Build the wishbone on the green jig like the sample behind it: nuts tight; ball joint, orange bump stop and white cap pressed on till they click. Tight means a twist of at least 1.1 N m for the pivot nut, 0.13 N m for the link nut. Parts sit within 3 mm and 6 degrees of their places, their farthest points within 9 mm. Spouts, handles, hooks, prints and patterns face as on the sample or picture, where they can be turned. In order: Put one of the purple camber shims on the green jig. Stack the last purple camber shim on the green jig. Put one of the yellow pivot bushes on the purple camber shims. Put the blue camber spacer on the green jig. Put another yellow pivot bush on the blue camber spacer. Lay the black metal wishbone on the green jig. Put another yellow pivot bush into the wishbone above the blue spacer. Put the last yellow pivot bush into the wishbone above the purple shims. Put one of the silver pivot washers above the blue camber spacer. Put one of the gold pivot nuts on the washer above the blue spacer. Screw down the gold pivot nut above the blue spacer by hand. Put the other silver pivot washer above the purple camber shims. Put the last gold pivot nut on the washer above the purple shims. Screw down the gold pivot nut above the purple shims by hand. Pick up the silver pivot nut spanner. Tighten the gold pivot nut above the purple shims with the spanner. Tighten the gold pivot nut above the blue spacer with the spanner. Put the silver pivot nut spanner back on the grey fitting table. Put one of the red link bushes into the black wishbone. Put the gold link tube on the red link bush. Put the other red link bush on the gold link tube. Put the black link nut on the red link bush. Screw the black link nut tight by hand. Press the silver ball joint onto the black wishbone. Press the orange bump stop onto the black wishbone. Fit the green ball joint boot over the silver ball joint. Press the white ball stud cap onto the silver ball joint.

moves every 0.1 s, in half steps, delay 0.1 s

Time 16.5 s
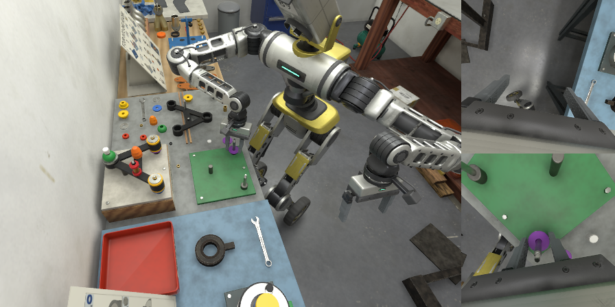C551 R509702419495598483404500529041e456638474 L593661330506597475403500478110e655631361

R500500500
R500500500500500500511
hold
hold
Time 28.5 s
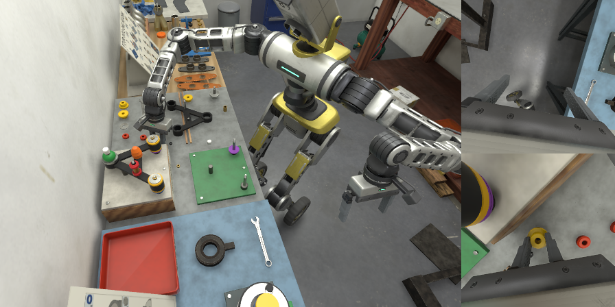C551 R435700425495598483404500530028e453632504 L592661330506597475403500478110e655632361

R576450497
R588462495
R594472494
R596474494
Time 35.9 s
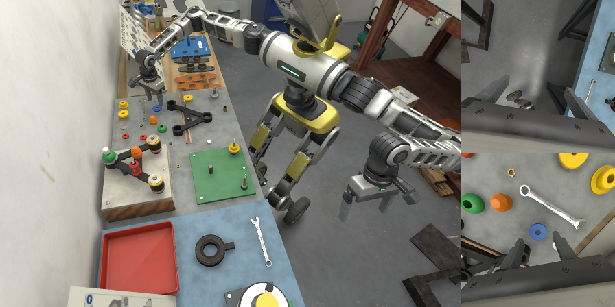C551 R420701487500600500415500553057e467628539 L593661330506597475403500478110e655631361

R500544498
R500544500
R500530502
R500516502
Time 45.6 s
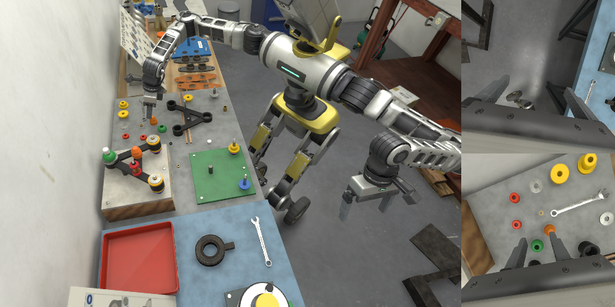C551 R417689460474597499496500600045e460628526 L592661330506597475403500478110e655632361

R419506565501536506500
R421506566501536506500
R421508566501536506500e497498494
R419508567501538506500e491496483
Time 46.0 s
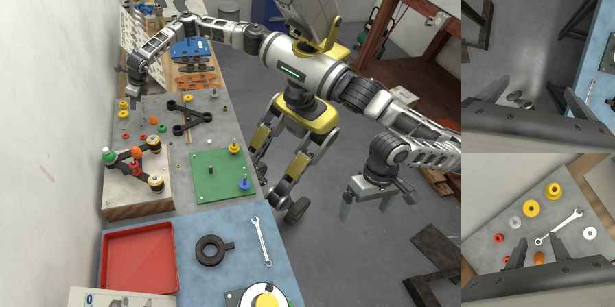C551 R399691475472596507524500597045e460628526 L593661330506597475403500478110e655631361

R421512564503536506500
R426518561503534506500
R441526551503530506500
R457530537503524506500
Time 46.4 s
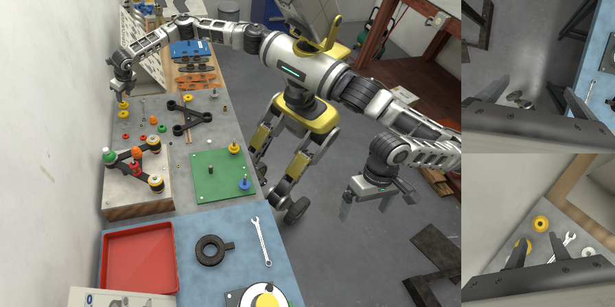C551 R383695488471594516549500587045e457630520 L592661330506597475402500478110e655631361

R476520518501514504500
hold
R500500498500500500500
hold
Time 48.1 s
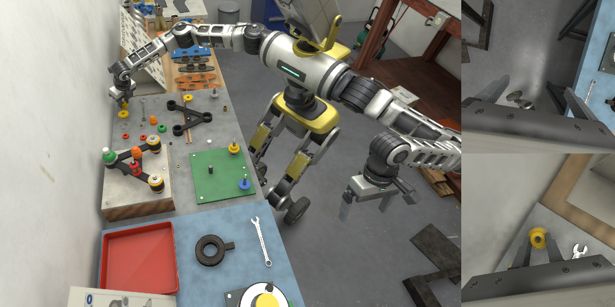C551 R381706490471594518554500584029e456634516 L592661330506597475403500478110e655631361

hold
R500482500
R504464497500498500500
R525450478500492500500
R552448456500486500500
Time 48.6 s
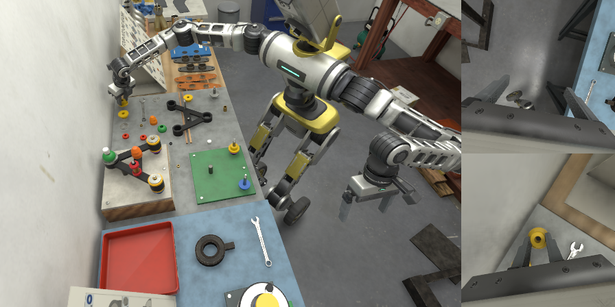C551 R383700488471594518551500586029e457632519 L592661330506597475403500478110e655631361

R570458443500484500500
R578472438500484498500
R581482433500482498500
R581486433500482500500e501492504
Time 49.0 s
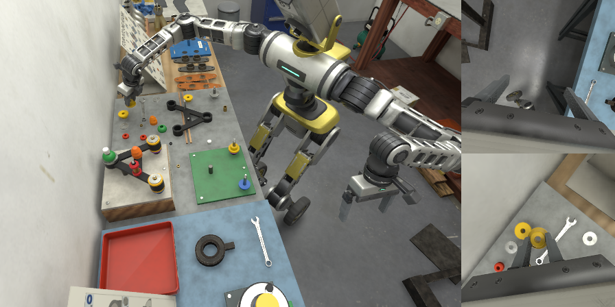C551 R399693475468594514540500592029e459629525 L592661330506597475403500478110e655631361

R581488433500482500500e497490496
R581488435500482498500
R583488433500482498500
R583488433500482498500
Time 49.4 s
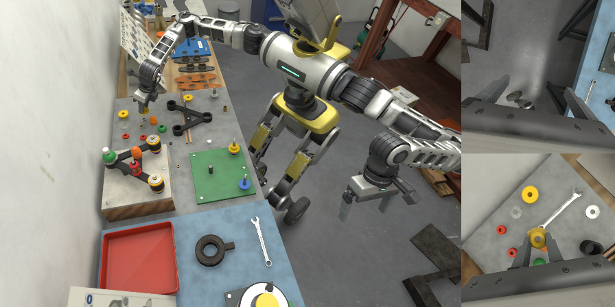C551 R417690461467594509527500596029e458628523 L592661330506597475403500478110e655631361

R581490433500484498500
R581490433500484500500
R583490433500482500500e485496454
R583488435500482498500e486494445
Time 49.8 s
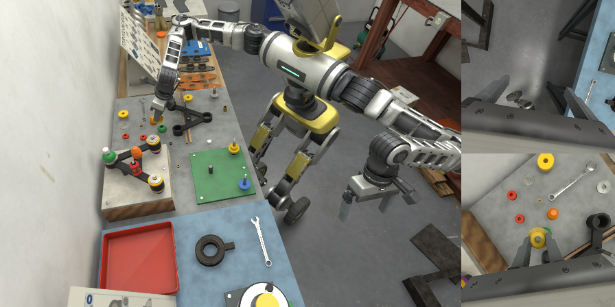C551 R435687446466594505514500599029e455628515 L592661330506597475403500478110e655631361

R581488435500482498500e487494437
R581490433500482500500
R581488433500482500500
R581488433500482500500
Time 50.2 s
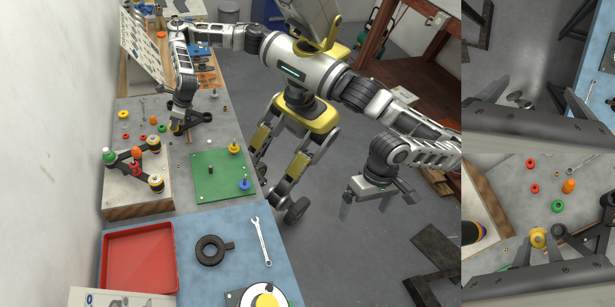C551 R453684431465594500501500600029e453627500 L593661330506597475403500478110e655631361

R581488435500482498500
R583488435500482498500
R583490433500482500500e511490407
R581490433500484500500
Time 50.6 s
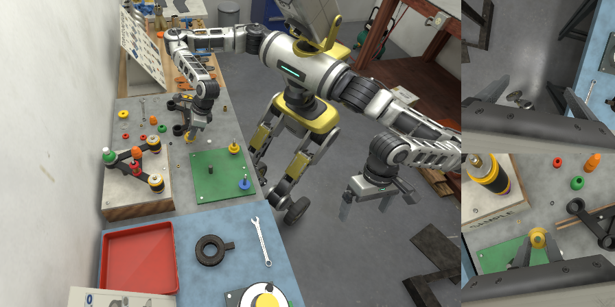C551 R472682417466594496487500599029e454626481 L592661330506597475403500478110e655631361

R581488433500484500500
R581488435500482500500
R583488435498482500500
R583488433498482498500
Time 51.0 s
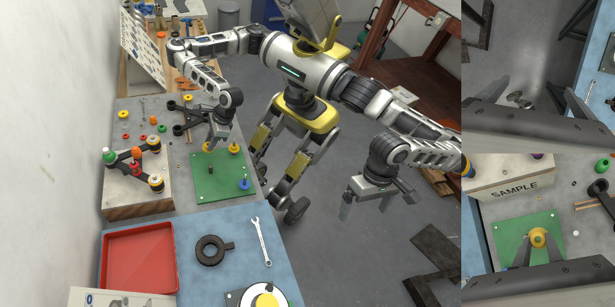C551 R490679402466594491474500597029e460625461 L592661330506597475403500478110e655631361

R581488433500482498500
R581488435500482500500
R581494435500482500500
R578500438498484500500
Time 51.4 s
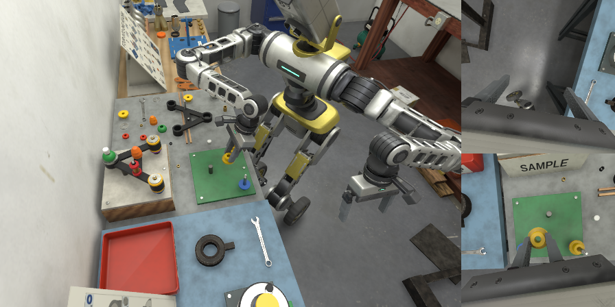C551 R508677388468594488461499592029e472625444 L593661330506597475403500478110e655631361

R563512450498486500500
R545520465500488500500
R523516480
R507506495498498498500
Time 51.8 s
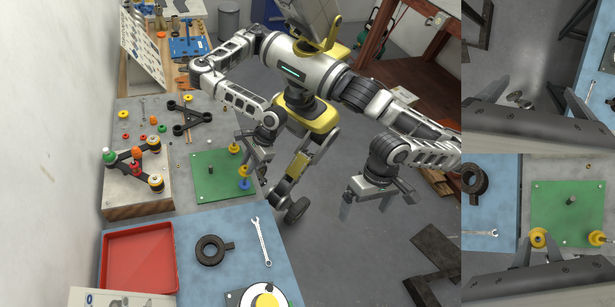C551 R518680379469594485454499589029e481626436 L593661330506597475403500478110e655631361

hold
hold
R500508500
R500518500
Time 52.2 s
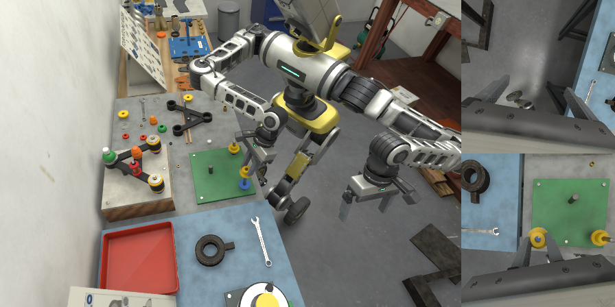C551 R518681380470594484454500589029e481627436 L593661330506597475403500478110e655631361

R500522500
R500526500
R500534500
R500544500
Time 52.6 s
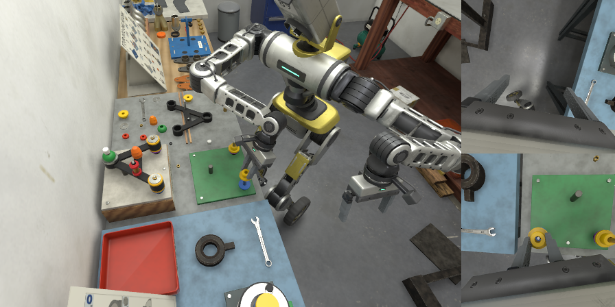C551 R518687380470594484454500589029e481630436 L593661330506597475403500478110e655631361

R500546500
R500544500
R500534500
R500524500
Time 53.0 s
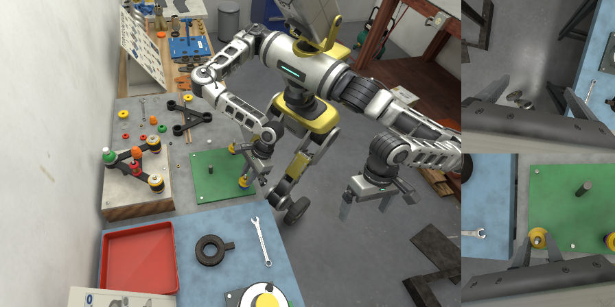C551 R518696380470594484454500589029e482635436 L592661330506597475403500478110e655631361

R500512500
hold
hold
R500500500500500500511
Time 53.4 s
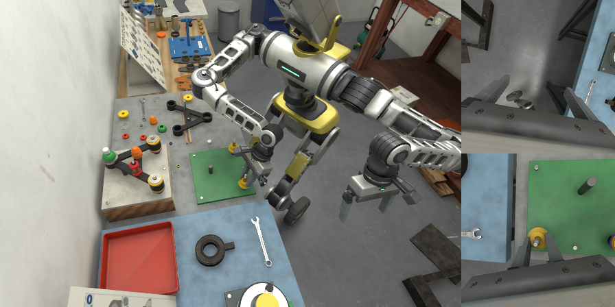C551 R518698379470594484454500589029e482635436 L593661330506597475403500478110e655631361

hold
hold
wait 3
R500482500
R500464500
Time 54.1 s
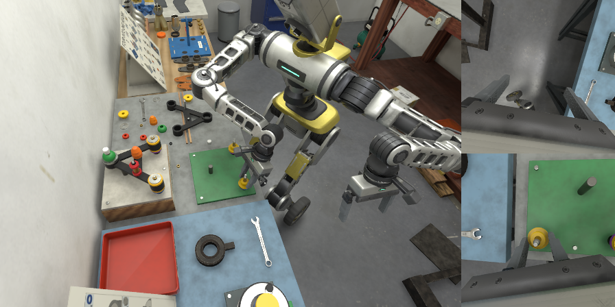C551 R518698380470594484454500589040e482635436 L592661330506597475403500478110e655631361

R500450500
R496444503502498500500
R485442522504486497500
R468446545503474495500
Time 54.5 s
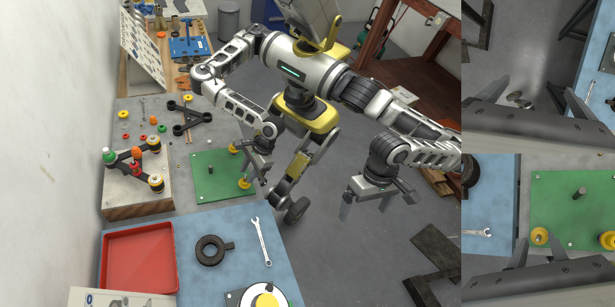C551 R518686380471594484452500588040e478629438 L593661330506597475403500478110e655631361

R455468563505468493500
R450494574505466493500
R449508578507466493500e435498591
R447512579507466493500e442498598
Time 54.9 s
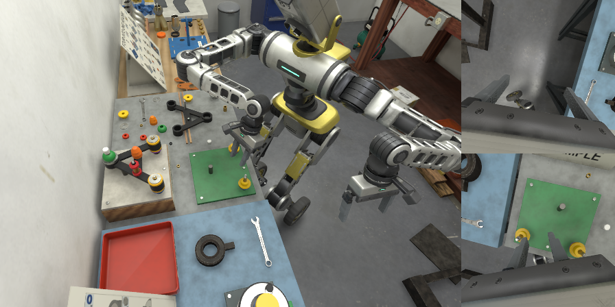C551 R508681395479596481432500573040e463626456 L592661330506597475403500478110e655631361

R447514579507466495500
R447514579507466495500
R447514579507466495500
R445514579507466495500
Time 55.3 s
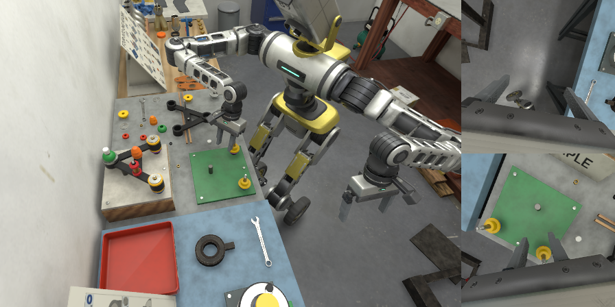C551 R496684412489598481415500553040e454627480 L592661330506597475403500478110e655631361

R445514581510466497500
R447514581510466497500
R447514579510464499500
R445514579510464499500e513494601
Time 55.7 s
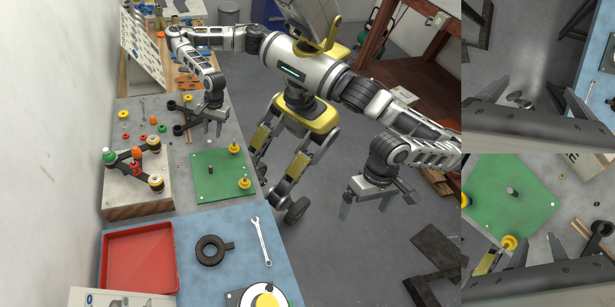C551 R485687430496599485404501530040e453628504 L592661330506597475403500478110e655632361

R443514581510466499500e521494598
R443512581508466499500e528494591
R445512581508464501500
R445514579510464501500
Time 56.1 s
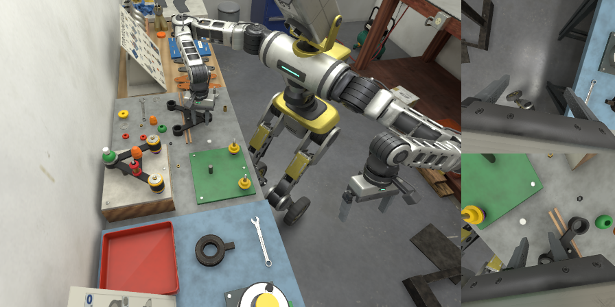C551 R472690448500600491400500504040e459627525 L592661330506597475403500478110e655631361

R445520579510466501500
R448524574508468501500
R458530561507472503500
R472534543507476503500
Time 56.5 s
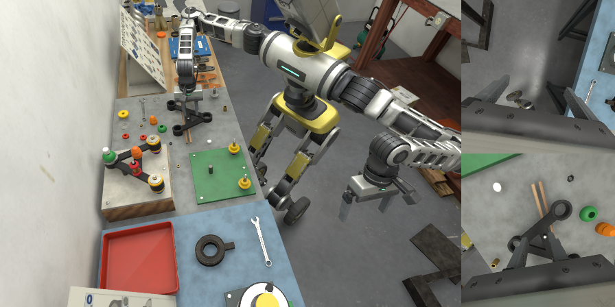C551 R461694464501600498402500479040e466627537 L593661330506597475403500478110e655631361

R485522520
R495506505502496500500
hold
hold
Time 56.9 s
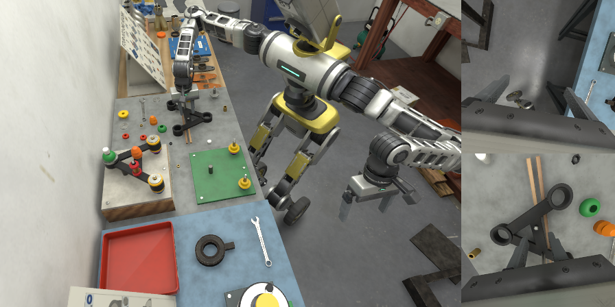C551 R458698468500600500404500471040e467628538 L593661330506597475403500478110e655631361

R500524500
R500546500
R500546500
R500532500
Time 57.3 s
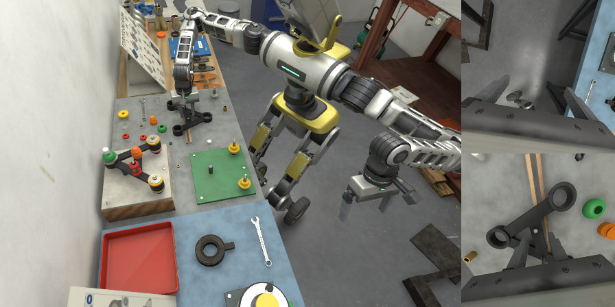C551 R458704468501600500404501471040e466629537 L592661330506597475403500478110e655631361

R500516500
hold
hold
R500500500500500500460
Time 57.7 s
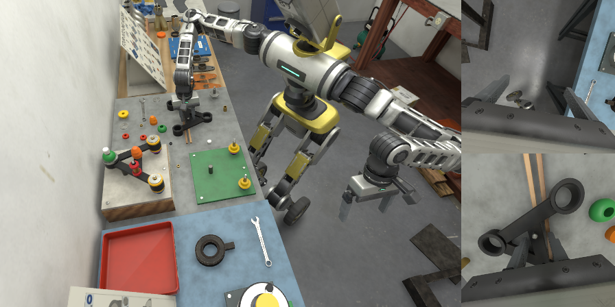C551 R458707468500600500404500471040e465630536 L592661330506597475403500478110e655631361

hold
hold
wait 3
R500482500
R500466498500498500500
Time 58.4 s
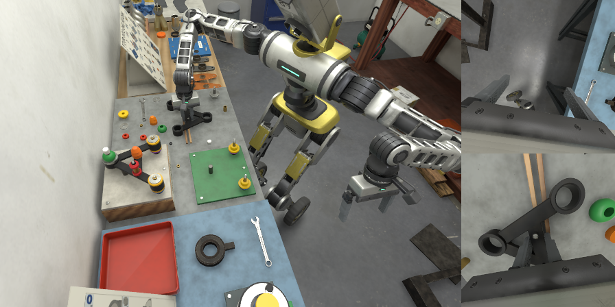C551 R458707468500600500404501471026e466630537 L592661330506597475403500478110e655631361

R502454490498484502500
R510446482500468502500
R513452478500462502500
R515464476500464500500
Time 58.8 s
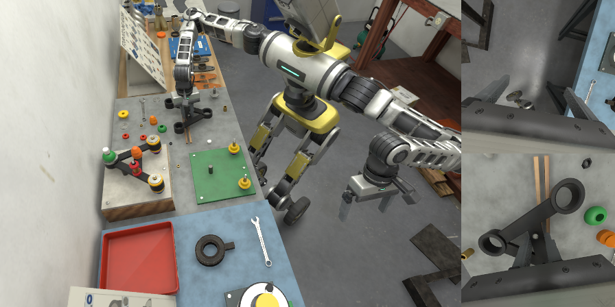C551 R459699466500600500410500456026e465628536 L592660330506597475403500478110e655631361

R516472473500464500500
R516470473500462502500
R518470471500462502500e482488474
R518474473500464500500
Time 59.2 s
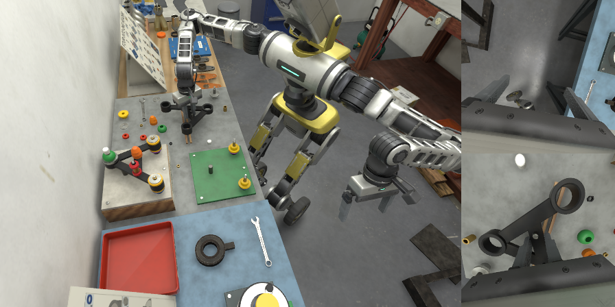C551 R463695460500600500427500432026e462627531 L592661330506597475403500478110e655631361

R518474471500464500500
R518474471500464502500
R518476471500462502500
R518478473500462500500
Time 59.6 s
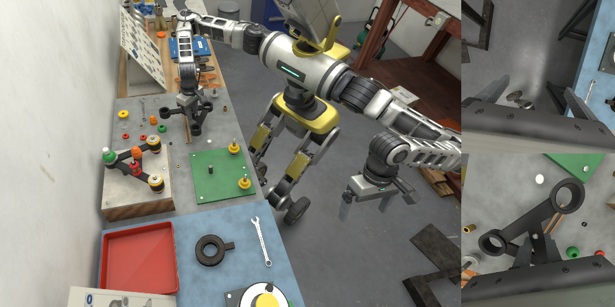C551 R467691454500600500449500414026e459627525 L592661330506597475403500478110e655631361

R518476471500464500500
R518476469500464502500
R518476471500464502500
R518476471500464502500
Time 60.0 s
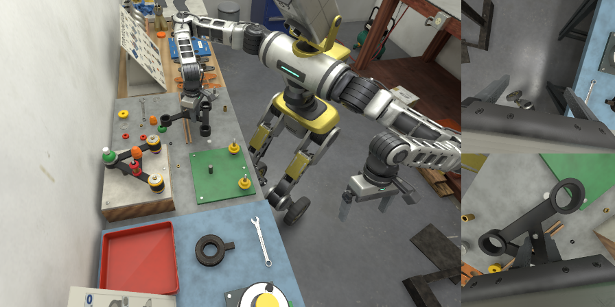C551 R471688448500600500476500403026e456626517 L592661330506597475403500478110e655631361

R518476471500464502500
R518476471500464502500
R518476471500464500500
R518476471498462500500e495486464
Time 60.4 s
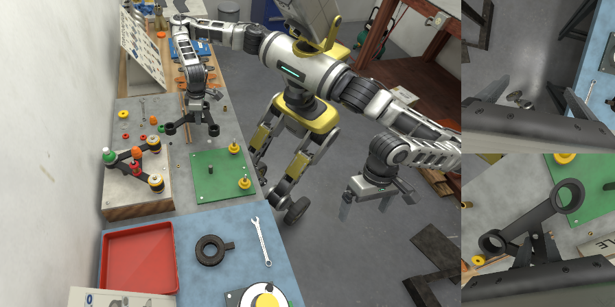C551 R474684441500600501505501400026e454625509 L592661330506597475403500478110e655631361

R518476471498462502500e495486464
R518476471500464502500e494492462
R518476471500464500500e496492462
R518478471498464500500e499486464
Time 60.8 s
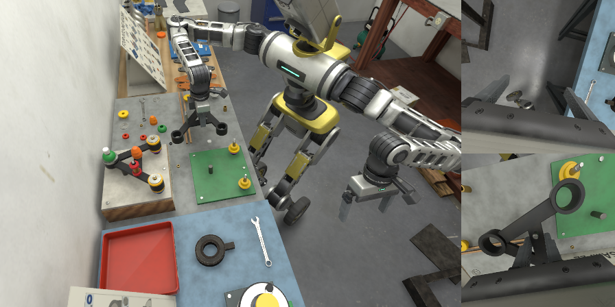C551 R478681435500600500533500406026e453623501 L592661330506597475403500478110e655631361

R518478471498464502500e499488464
R520478471500462502500e498492462
R520484469500462502500e500490460
R520488469498464500500e502492461
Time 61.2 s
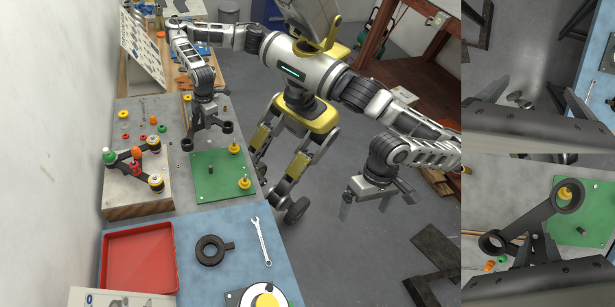C551 R482678428500600501560500420026e453622493 L592661330506597475403500478110e655631361

R520488469498464500500e503496463
R520488469498464500500e504498461
R519488467498464502500e506496459
R520488469498464502500e508494458
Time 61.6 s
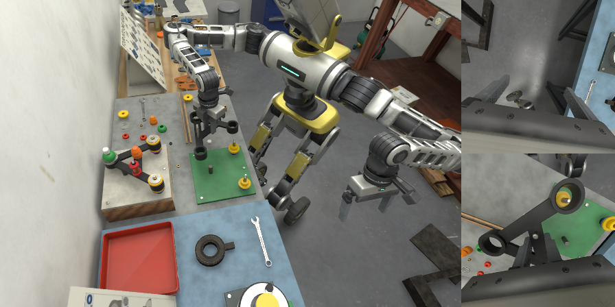C551 R487678421500600500580500440026e453622484 L592661330506597475403500478110e655631361

R520488469498462500500e507492465
R520488469498462500500e509494462
R520490469500464500500e510496460
R522492468500464500500e511496462
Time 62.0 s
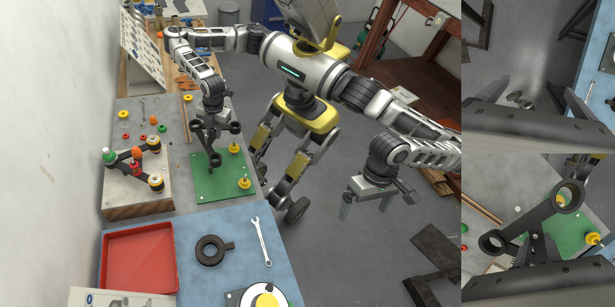C551 R491677414500600500594500466026e455621475 L592660330506597475403500478110e655631361

R520494469498464500500e509498468
R520492469498464500500e513498464
R520496469498464500500e511498468
R520500469498464500500e512500470
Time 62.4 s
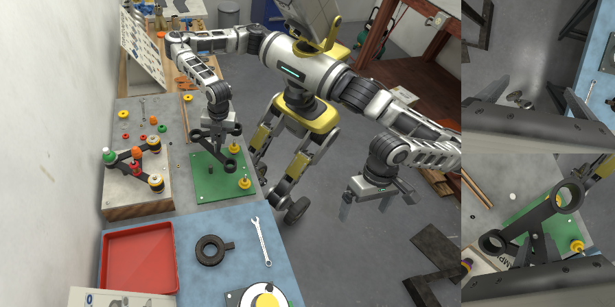C551 R495678407500600501600500494026e458622468 L592661330506597475403500478110e655631361

R516506473498464500500e510506474
R515508478498466500500e509508478
R508502487498478500500e504504489
R503496495e503498493
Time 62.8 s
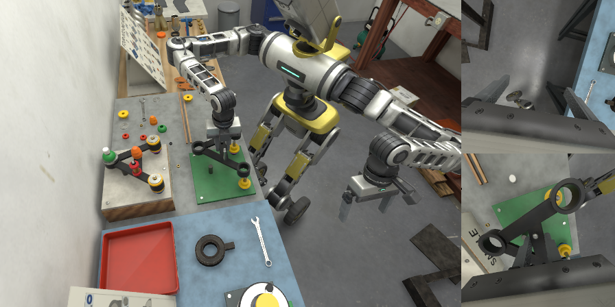C551 R499681402500600500598500520026e460624462 L592661330506597475403500478110e655632361

Re500498500
hold
hold
hold
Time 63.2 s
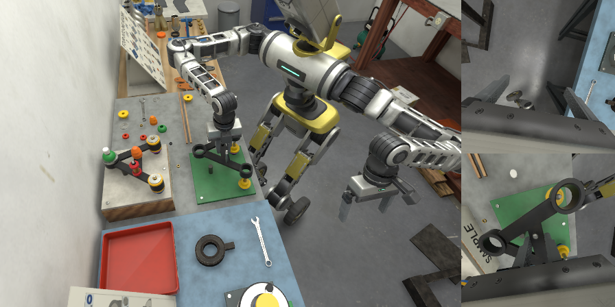C551 R499682402500600500598500521026e460624462 L592661330506597475403500478110e656631361

hold
R500490502
R502488502
hold
R502490500
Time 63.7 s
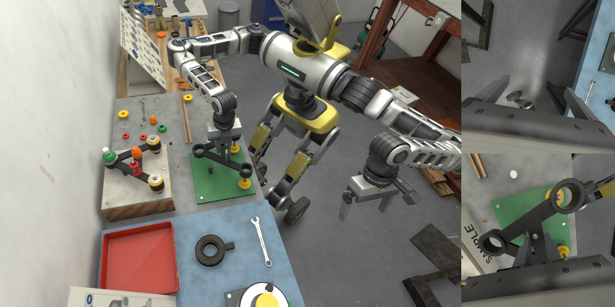C551 R499681402500600500598500521026e460624462 L592661330506597475403500478110e656631361

hold
hold
R500500500498498500500e500500500
R500508502e502502498
R500512502e500506500
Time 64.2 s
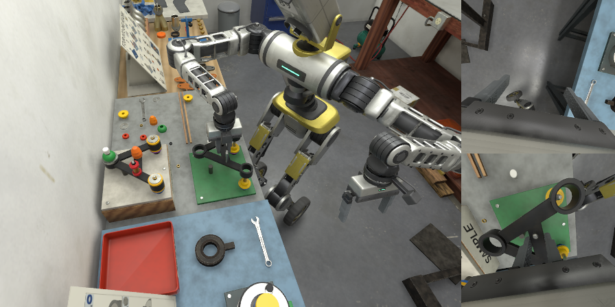C551 R499683402500600500598500522026e460625462 L592661330506597475403500478110e656631361

R500514500e498508500
R500520500e500508500
R502528500e503514495
R502532500e503518495
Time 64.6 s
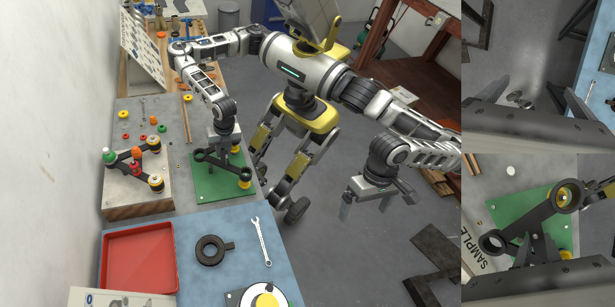C551 R499690402500600500598500522026e460628462 L592661330506597475403500478110e655631361

R502530500e503516495
R500522502e500514502
R500510500e500508502
R500504502e500500500
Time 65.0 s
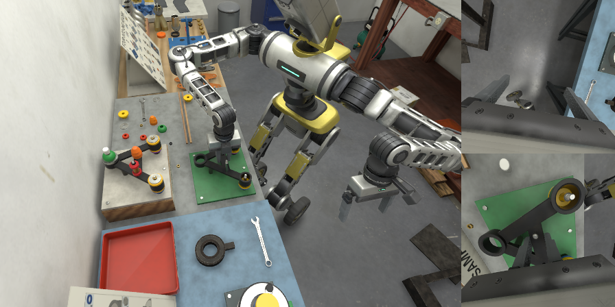C551 R499696402501600499598499522026e460631463 L592660330506597475402500478110e656631361

Re503498493
hold
hold
R500504502503500504510
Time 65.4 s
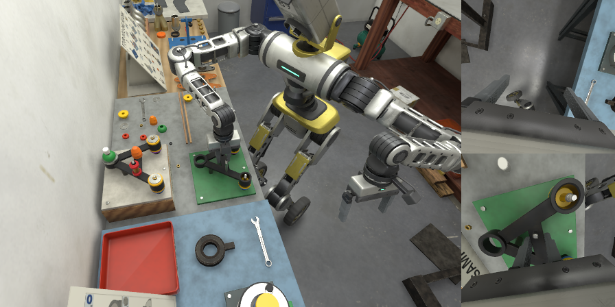C551 R499696402501600498598499522026e460632463 L592661330506597475403500478110e655631361

hold
hold
R500502502
hold
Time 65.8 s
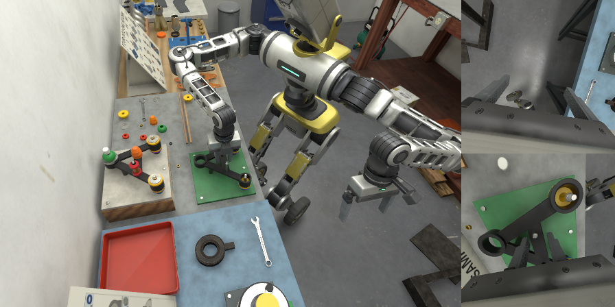C551 R499697402500600499598500522036e460632462 L593661330506597475403500478110e655631361

hold
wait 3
R500502500
hold
hold
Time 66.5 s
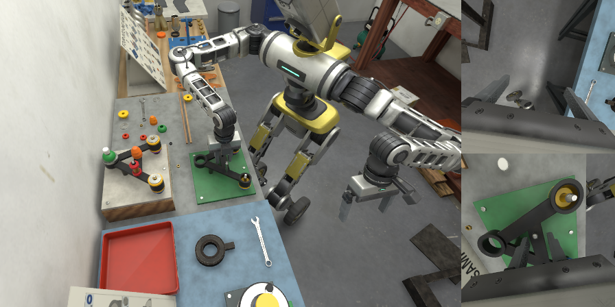C551 R499697402500600499598500522036e460632462 L592661330506597475403500478110e655631361

hold
R500482500
R497464505500502500524
R485450533500514500500
R473448563500528500500
